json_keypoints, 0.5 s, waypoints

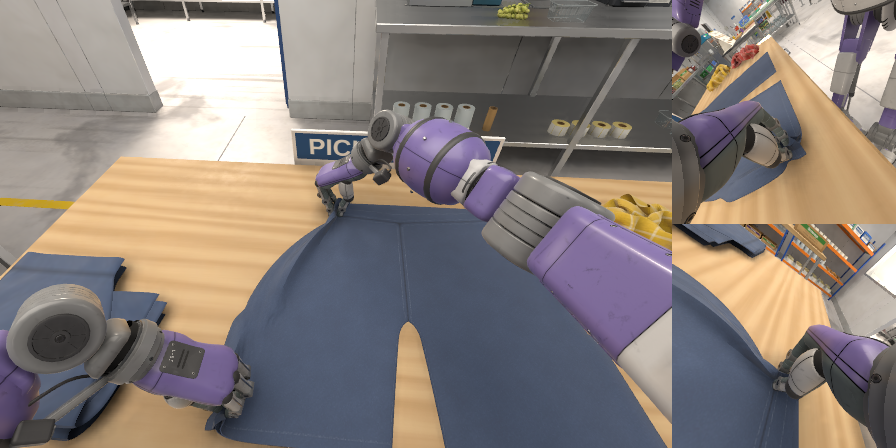R 661 -190 816, 1 0 -100, 57 82 1, 1, tips 16 33 125, 22 50 126, 2 49 125, -13 47 121. L 343 79 815, 0 -1 -100, 34 94 -1, 0, tips 16 -44 123, 22 -61 125, 4 -58 125, -13 -55 121. Base. Head -19 45. Camera 170 -26 1290, 67 -23 -71, -33 -95 0
{"right": {"points": [660.4, -190.6, 936.2, 655.0, -198.8, 816.2, 667.1, -181.3, 816.3], "thumb": [16.5, 33.3, 124.5], "index": [21.6, 49.9, 125.5], "middle": [2.1, 49.3, 125.3], "ring": [-12.6, 47.0, 121.5]}, "left": {"points": [343.0, 79.8, 935.3, 346.7, 88.4, 815.3, 339.9, 69.6, 815.4], "thumb": [15.7, -44.1, 123.4], "index": [21.7, -60.5, 124.6], "middle": [3.8, -57.6, 124.7], "ring": [-12.5, -54.7, 121.2]}, "base": [0.0, 0.0, 0.000], "head": [-0.332, 0.787]}

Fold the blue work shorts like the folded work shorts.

{"right": {"points": [660.0, -192.4, 940.5, 654.6, -200.3, 820.5, 666.0, -183.9, 820.6], "thumb": [20.5, 76.3, 102.5], "index": [17.7, 23.7, 111.5], "middle": [5.6, 36.2, 118.2], "ring": [-12.4, 46.8, 121.2]}, "left": {"points": [342.1, 76.7, 954.2, 345.5, 85.7, 834.1, 338.7, 66.9, 834.2], "thumb": [20.5, -79.1, 102.4], "index": [20.0, -40.1, 115.9], "middle": [4.6, -45.7, 119.1], "ring": [-12.5, -54.8, 121.2]}, "base": [-0.1, 0.1, 0.000]}
